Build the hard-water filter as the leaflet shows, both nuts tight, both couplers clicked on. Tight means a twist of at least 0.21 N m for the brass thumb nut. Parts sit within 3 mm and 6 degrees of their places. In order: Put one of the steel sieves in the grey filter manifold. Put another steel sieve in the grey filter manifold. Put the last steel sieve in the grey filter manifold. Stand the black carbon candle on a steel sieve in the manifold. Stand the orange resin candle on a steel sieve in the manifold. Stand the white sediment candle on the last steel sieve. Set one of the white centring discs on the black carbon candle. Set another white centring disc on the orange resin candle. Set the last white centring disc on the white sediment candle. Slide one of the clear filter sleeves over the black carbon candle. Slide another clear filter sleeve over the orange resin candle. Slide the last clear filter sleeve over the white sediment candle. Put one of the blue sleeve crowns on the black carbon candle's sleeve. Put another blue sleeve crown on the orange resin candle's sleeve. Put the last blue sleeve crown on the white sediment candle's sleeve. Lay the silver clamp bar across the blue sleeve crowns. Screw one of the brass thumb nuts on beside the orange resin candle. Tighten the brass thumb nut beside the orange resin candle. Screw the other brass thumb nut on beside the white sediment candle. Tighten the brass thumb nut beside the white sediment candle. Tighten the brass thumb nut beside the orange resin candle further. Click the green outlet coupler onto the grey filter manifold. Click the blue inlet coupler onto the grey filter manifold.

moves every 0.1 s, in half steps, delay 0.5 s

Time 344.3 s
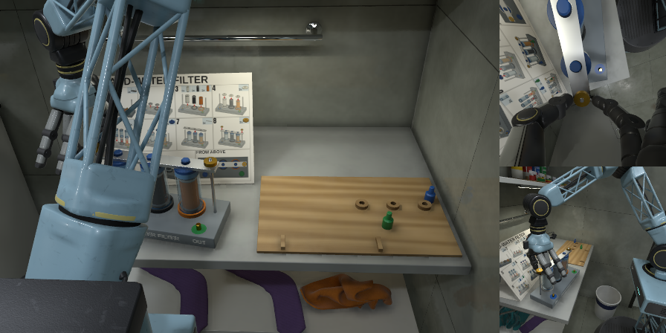C535 R401643481500600500464500407033t500471675i530625656m500527678r470625657e472520406

R501500502500452500500
R500500500500470500500
R500500500500480500500
R500500500500490500500
hold
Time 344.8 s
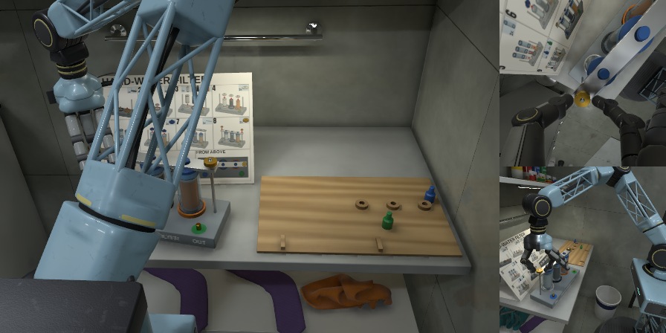C535 R402644481500600500548500412033t500471675i530625656m500527678r470625657e484530412

R499500498500500500500
hold
hold
hold
R500502500
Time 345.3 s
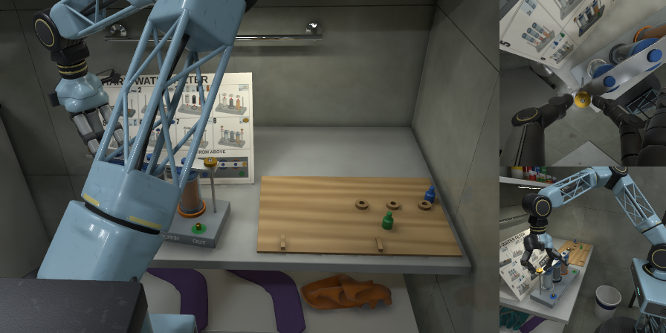C535 R402643481500600500566500425033t500471675i530625656m500527678r470625657e488533414

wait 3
R500500500500502500500t500501500m500498500
R500500500500504500500t500504500m500495500
R500500500500506500500m500495500
R500500500500512500500t500504500m500495500
R500500500500526500500t500499500m500498499
R500498500500542500500t500504499i500497503m500491497r500497503e485484491
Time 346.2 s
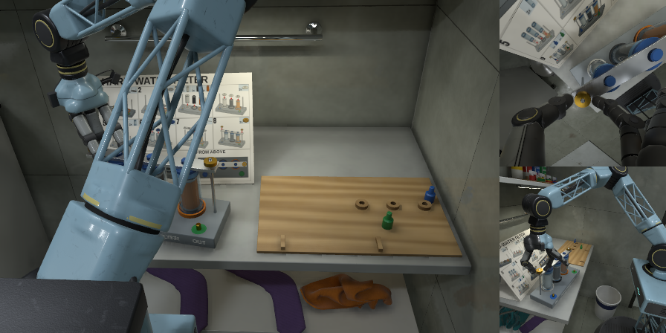C535 R402644481500600500566500425033t500471675i530625656m500527678r470625657e487533414

R499498498500564500500t500509497i500493506m500484494r500493506
R500500500500584500500t500513496i500493506m500479492r500493506
R498498501500594500500i500492506r500492506
R498498501500594500500t500513496i500492506r500492506
R500498500500594500500i500492506r500492506
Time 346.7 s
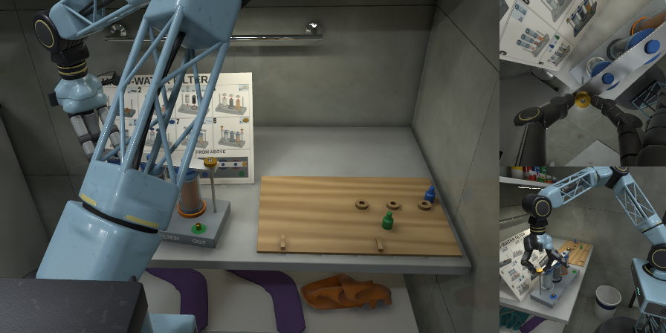C535 R402644481500600500554500416027t500473676i530625656m500524678r470625657e486532414

R500498500500594500500i500492505r500492505e458472480
R499498498500596500500i500492505r500492505
R499498498500596500500i500492505r500492505
R497498500500594500500i500492505r500492505
R498498501500594500500i500492504r500493504
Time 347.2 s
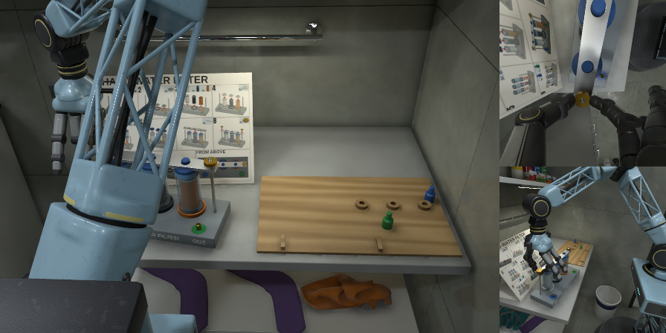C535 R402644481500600500480500402023t500475675i530614665m500522678r470614666e477523409

R500498500500594500500
R497498500500594500500e466484487
R500498500500594500500i500496502r500498500
R500498500500594500500
R500498500500596500500i500497501m500481493r500498501
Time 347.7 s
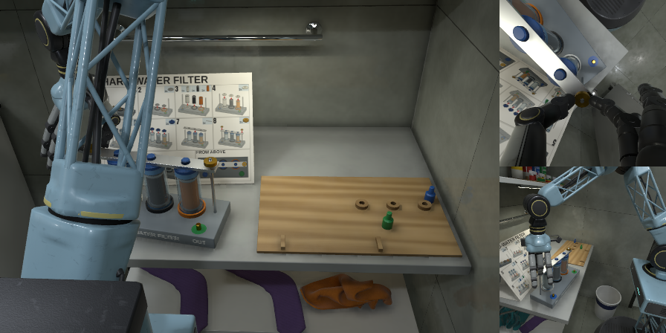C535 R402644481500600500412500452023t500475676i530602673m500521678r470602673e465516404

R500498500500596500500r500497501
R500498500500594500500
R497498500500594500500
R497498500500594500500
R500498500500594500500
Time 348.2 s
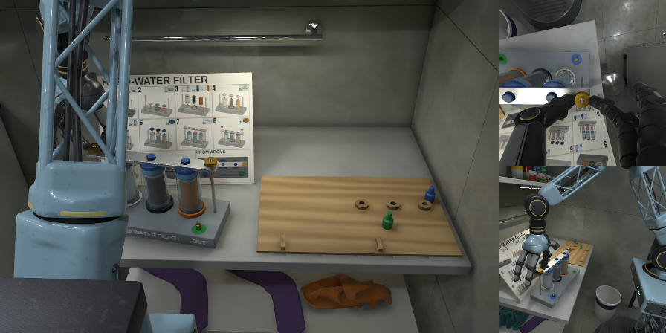C535 R402644481500600500406500535023t500474676i530595676m500521678r470597675e455512400

R500498500500594500500
R500498500501596502500e477494488
R497498500502596499500
R499498498502594499500
R497498500500594500500
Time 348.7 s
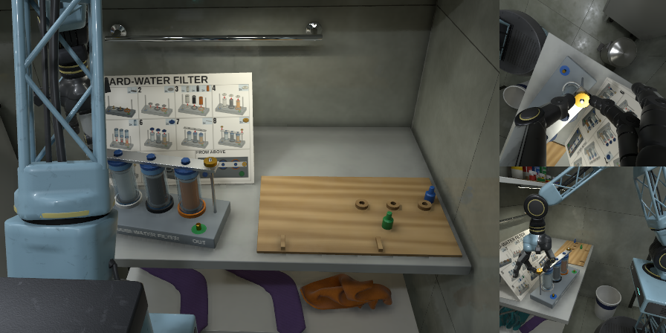C535 R402644481500600499466501594023t500474676i530594676m500521678r470594676e446510397

R500498500501594502500
R498500501500594500500
R498498501500596500500
R498498501500596500500
R500498500502594499500
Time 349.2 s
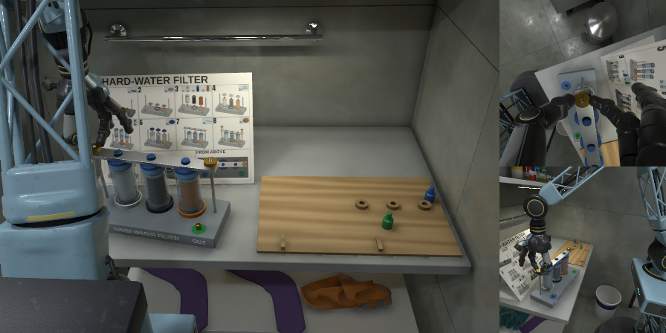C535 R402644481500600500550500587023t500475676i530594676m500521678r470594676e439508394

R498498501502594499500e479500494
R498498501500594500500
R500498500500594500500
R500498500500594500500
R500498500500590500500
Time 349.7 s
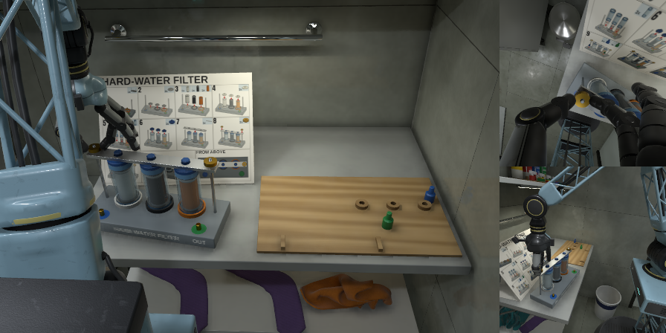C535 R402644481499600500598501518023t500475676i530594676m500522678r470594676e432508392

R500498500500582500500
R498498501499562498500
R500498500499542498500
R500498500500524500500
R500498500502512499500
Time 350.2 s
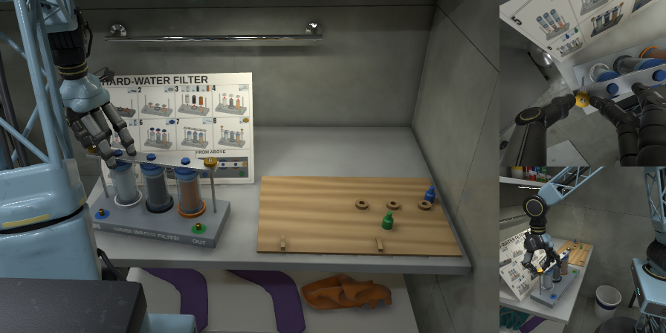C535 R402644481499600500578501438023t500475675i530594676m500522678r470594676e426507390

R500498500
hold
hold
R500498500500498500500t500506498m500490497
R500498500500496500500t500501500m500499500
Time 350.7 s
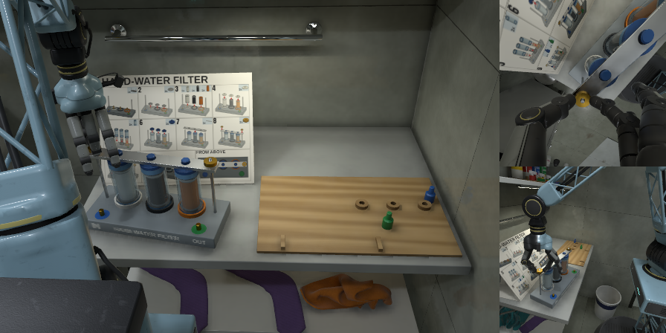C535 R402644481500600500545500411023t500475675i530594676m500522678r470594676e421508389

R500498500500492500500t500499500m500501500
R500498500500486500500
R500500500500472500500t500499500m500500499
R503500500500456500500t500499500m500500499
R503500500500434500500t500497500m500502500
R500500500500416500500t500497500m500502500
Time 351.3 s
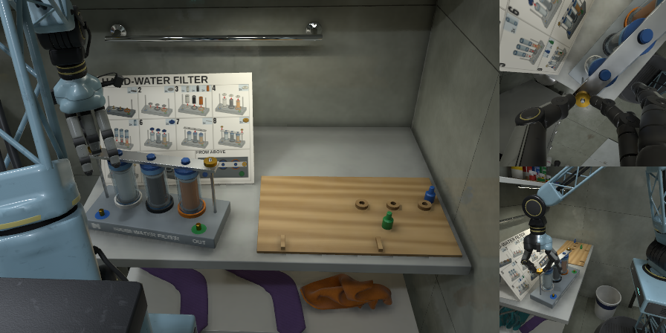C535 R402644481501600500545500411024t500475676i530594676m500523679r470594676e421508388

R500500500500408500500
R500500500500406500500t500499500i500513494r500513494
R503500500500406500500i500517491r500520489
R501500502499406498500i500517490r500520488e533502512
R500498500497406500500i500516489r500516489
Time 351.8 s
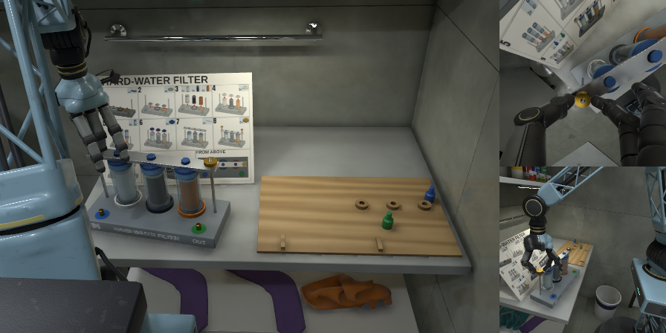C535 R402644481501600501572500430029t500473676i530594676m500525678r470594676e423507389

R500498500498408501500i500514490r500512491
R500500500498408501500i500510492
R500500500500406500500i500505495r500504496
R498500501500406500500r500502498
R500500500500406500500i500502498
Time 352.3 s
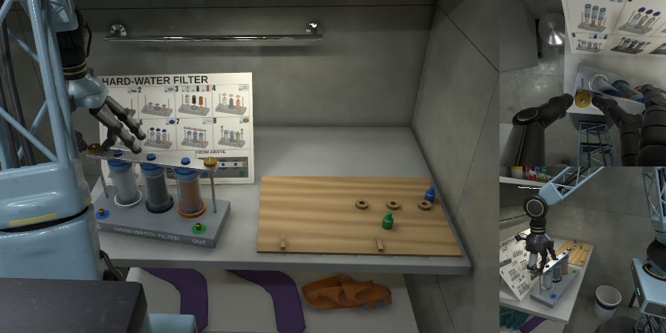C535 R402644481501600501600499508032t500471676i530609669m500527678r470611667e430507391

R500500500500408500500
R500502500498408501500r500501499
R500500500498408501500
R500500500500406500500
R500500500500406500500
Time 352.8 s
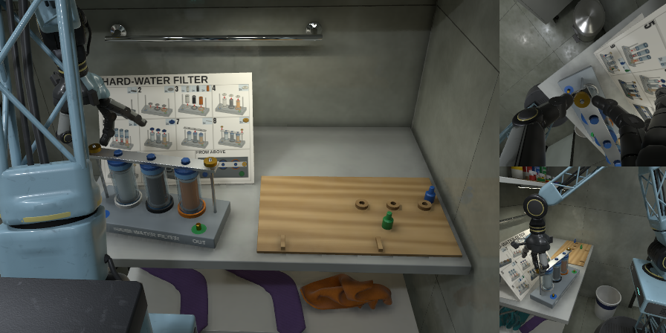C535 R402644481500600500560500580032t500471676i530623658m500527678r470623658e437508393

R499500498499406498500e535508515
R500500500499408498500
R502500499500406500500
R499500498498404501500
R500500500498402501500
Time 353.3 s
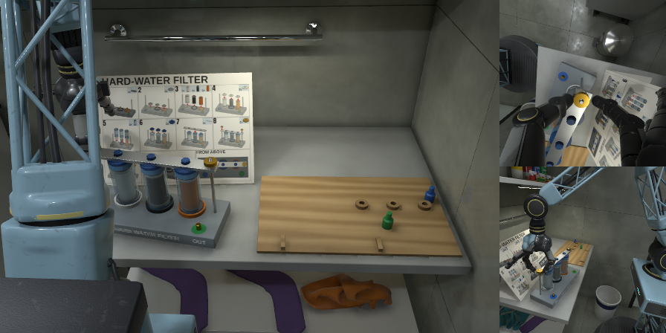C535 R402644481500600500479500598032t500471676i530625657m500527678r470625657e444509396

R501500502500402500500
R502500499500402500500
R500500497500402500500
R500502500499402498500e544520519
R500500500499402498500
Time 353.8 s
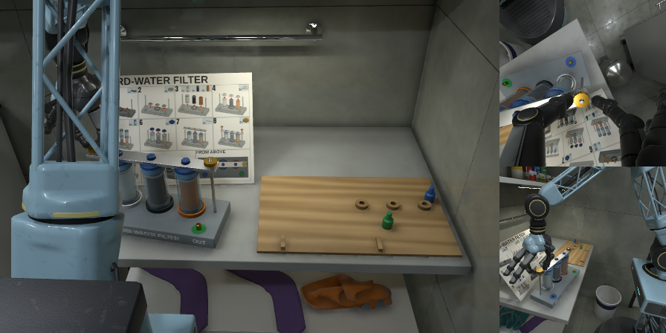C535 R401644481500600500412500548032t500471676i530625657m500527678r470625657e453511399

R500500500500402500500
R502500499500402500500
R502500499500404500500
R500500500498404501500
R500500500497402500500e550536526
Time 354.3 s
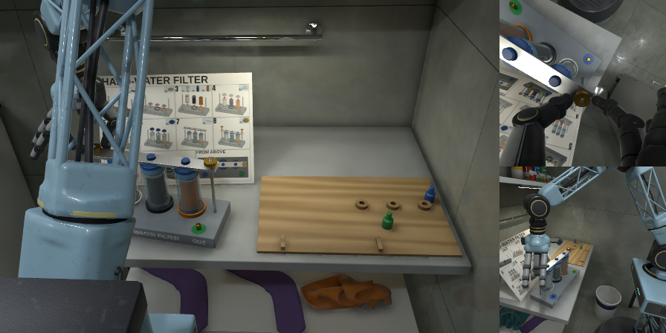C535 R402644481501600500408501461032t500471676i530625657m500527678r470625657e463515403

R500500500500406500500
R500500500500420500500
R502500499500436500500
R501500502500452500500
R500502500500468500500
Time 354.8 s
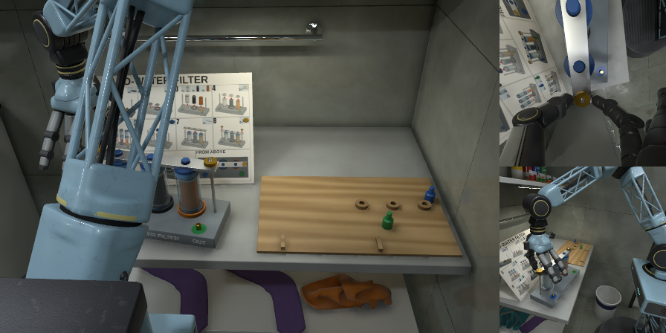C535 R402644481501600500473500404032t500471676i530625657m500527678r470625657e474521408

R500500500500484500500
hold
hold
hold
R499500498500502500500t500502500m500497500
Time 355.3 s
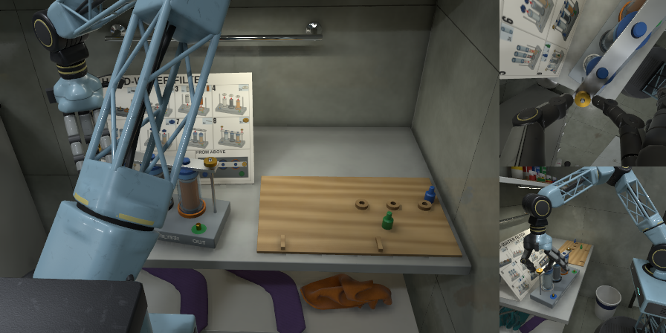C535 R402644481500600500539500408032t500471676i530625657m500527678r470625657e483529412

R499500498500504500500t500505500m500494500
R500500500500508500500t500505500
R500500500500512500500t500505500m500495500
R500500500500524500500t500502499m500495498r500499501
R500500500500542500500t500507497i500496504m500487495r500495504
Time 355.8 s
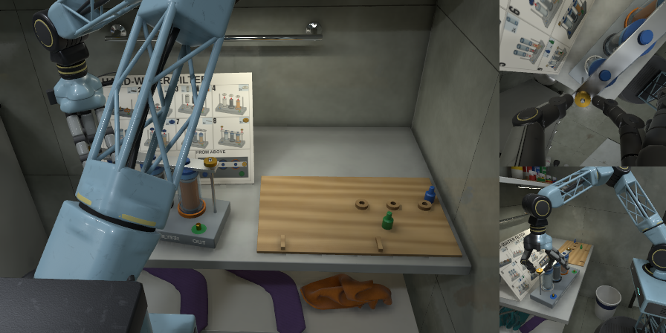C535 R402644481500600500546500411032t500471676i530625657m500527678r470625657e484530413

R500500500500566500500t500512496i500493506m500480492r500493506e474478487
R500500500500584500500t500513495i500493506m500479491r500492506
R500498500500594500500i500492506m500479492r500492506
R500498500500594500500t500513495i500492506r500492506
R500498500500594500500i500492506r500492505
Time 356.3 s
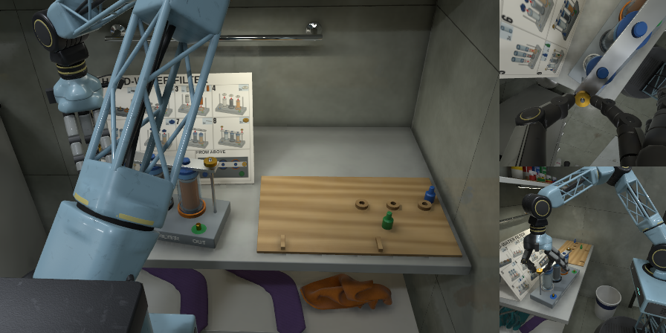C535 R402644481500600500533500405025t500474676i530625657m500523679r470624657e483528412

R500498500500594500500i500492505r500492505
R500498500500596500500t500513496i500492505r500492505
R500498500500596500500i500492505r500492504
R499498498500594500500i500492505r500492504e463484484
R500498500500594500500i500492504r500493504
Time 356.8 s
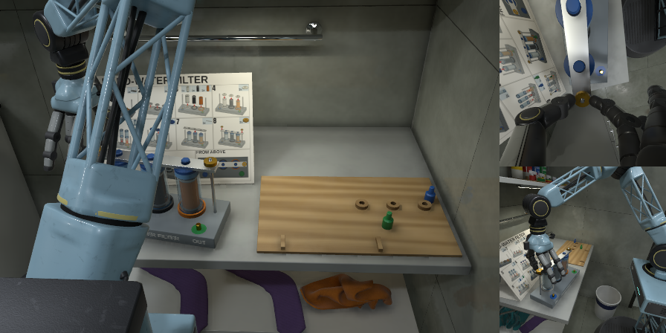C535 R402644481500600500457500410023t500475675i530613666m500522678r470613666e473521407

R500498500500594500500
R500498500500594500500r500495503
R499500498500594500500i500497501
R500498500500596500500
R498498501502596499500
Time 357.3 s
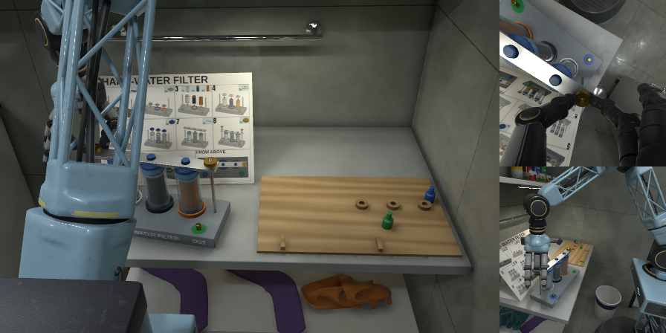C535 R402644481500600500403500475023t500475676i530601674m500521678r470600673e462515403

R498498501502594499500
R500498500501594502500
R499500498501594502500e477492491
R499498498501594502500
R500498500500596500500
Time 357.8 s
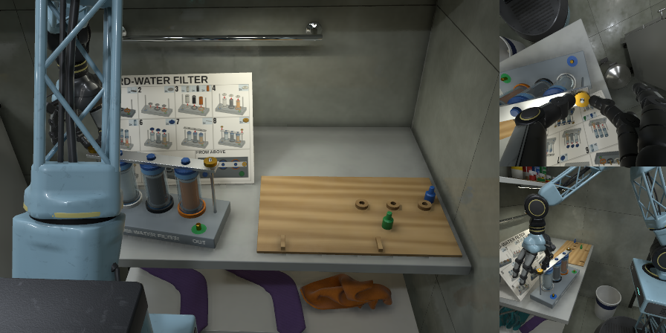C535 R402644481500600499418501557023t500475676i530595676m500521678r470595676e452512399

R497498500500596500500
R497498500502594499500
R500498500502594499500
R498498501503594500500
R498500501501594502500
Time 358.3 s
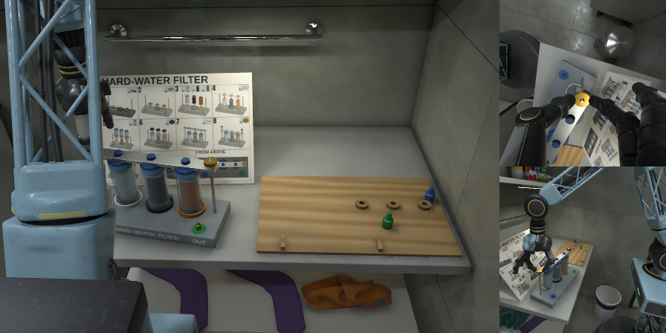C535 R402644481500600500490500599023t500475676i530595676m500521678r470595676e444509396

R500498500500594500500
R498500501500596500500
R498498501502596499500
R498498501502594499500e480498491
R498500501502594499500
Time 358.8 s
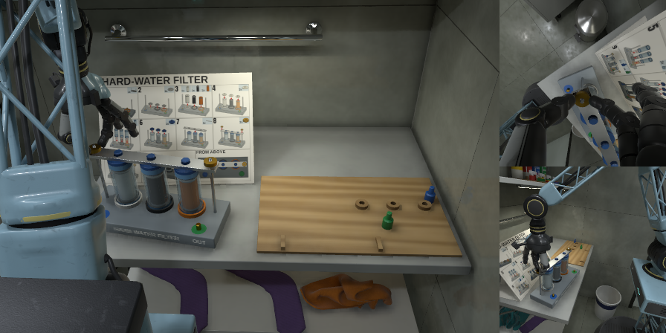C535 R402644481500600500569500572023t500475676i530595676m500521678r470595676e437508393

R500500500500596500500
R498498501500594500500
R498500501500594500500
R498500501502590499500
R500500500502570499500
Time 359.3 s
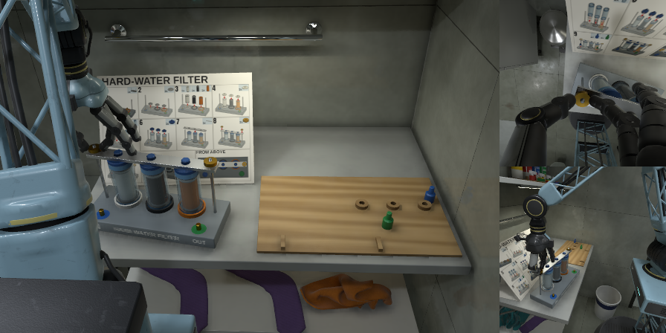C535 R402644481500600500600500494023t500475676i530595676m500522678r470595676e430507391

R500498500500546500500
R500498500500528500500
R500500500500520500500
hold
hold
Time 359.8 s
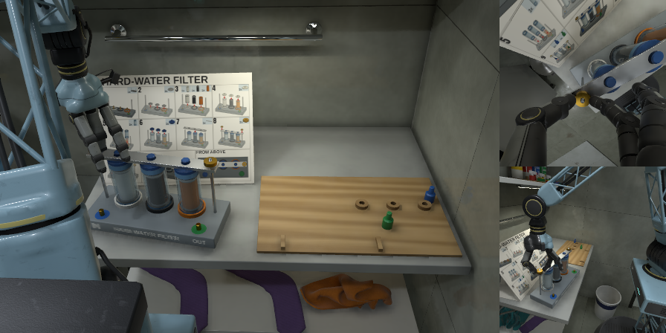C535 R402644481500600500563500422023t500476676i530595676m500522678r470595676e423508389

hold
R500494500500498500500t500506498m500489497
R500490500500496500500t500501500m500499500
R500486500500492500500t500499500m500500499
R498488501500486500500t500499500m500501500
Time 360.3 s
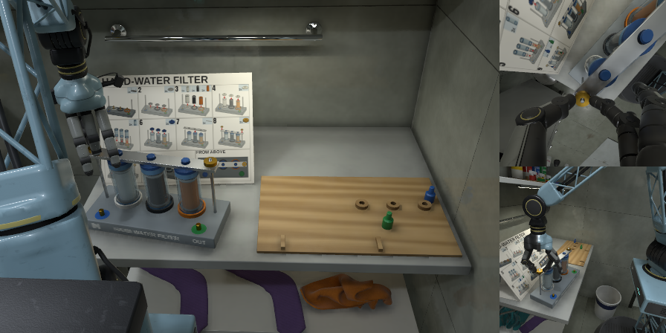C535 R402644481500600500545500411023t500476676i530595676m500522678r470595676e421508388

R501492502500472500500i500502499m500501500r500502499
R503496500500456500500t500501500i500515492r500515492
R502500499500434500500t500501500i500517491r500517491
R500502500500416500500i500516490r500516490
R500500500500408500500i500515489r500516489
R501500502500406500500i500513490r500513490
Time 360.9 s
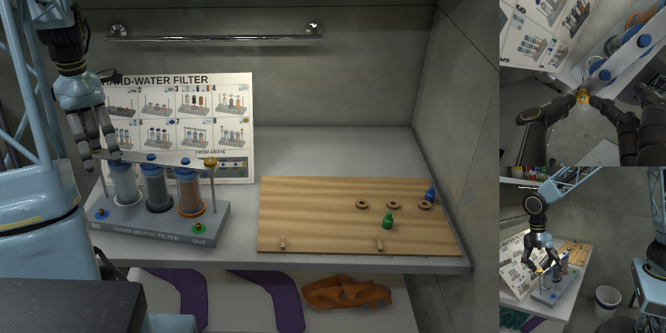C535 R402642481500600501551501414022t500476676i530595676m500521678r470595676e422507387

R500500500500406500500t500499500e532502510
R500500500500406500500i500505496r500503497
R501498502500408500500r500504496
R500498500498408501500
R500500500498406501500
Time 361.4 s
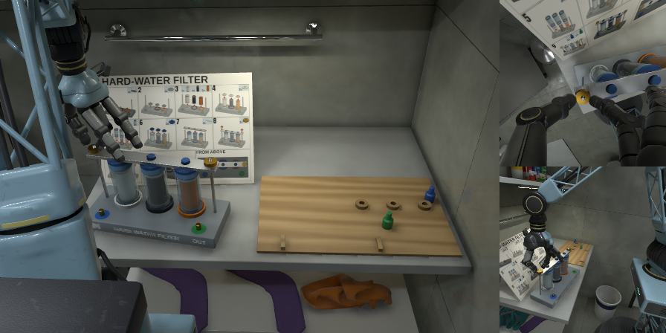C535 R402641481500600501591500459022t500476675i530614665m500522678r470615665e426507388

R500502500500406500500r500505496
R500500500500406500500
R500500500500408500500r500503497
R501500502500408500500
R500500500500406500500
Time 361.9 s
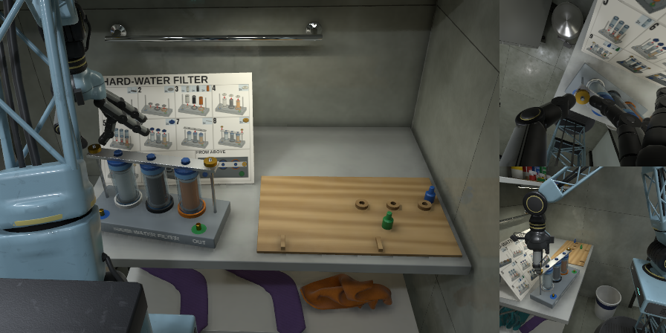C535 R402641481500600500591500542023t500475676i530624657m500522678r470621660e433507391

R499500498498406501500
R500500500498408501500
R500500500500408500500e534506513
R500500500500406500500
R502500499500406500500
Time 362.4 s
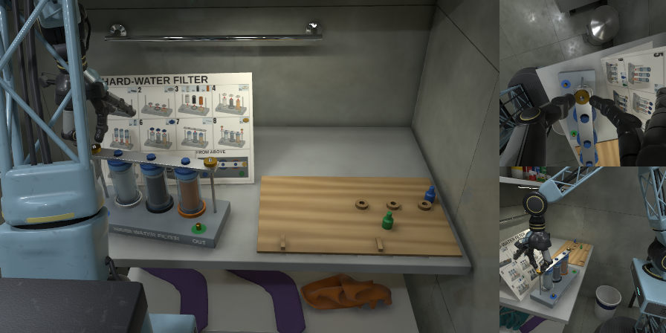C535 R402641481500600500528500596023t500475676i530624657m500522678r470625657e439508393

R500500500500406500500
R499500498500404500500
R499500498498408501500
R500500500498420501500
R500502500500440500500
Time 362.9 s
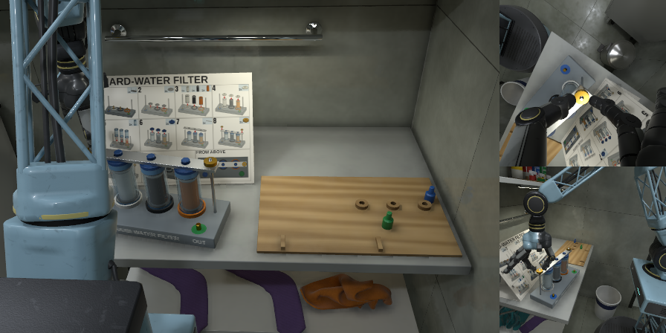C535 R402641481500600500446500584023t500475676i530624657m500522678r470625657e447509396

R500504500500460500500
R500504500500478500500
R500504500500490500500
R500504500
hold
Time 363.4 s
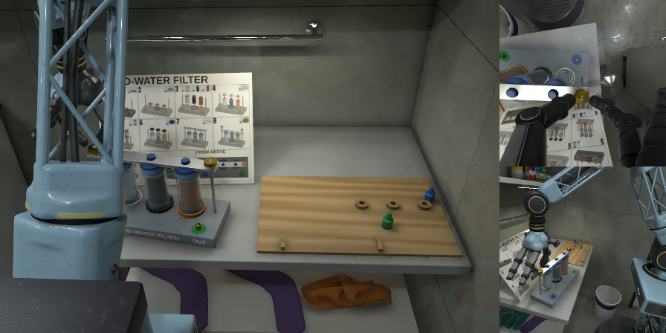C535 R401641481500600499402500517023t500475676i530624657m500522678r470625657e455511399

hold
hold
Rt500503500m500496500
R502500499500504500500t500504500m500495500
Rt500504500m500495500
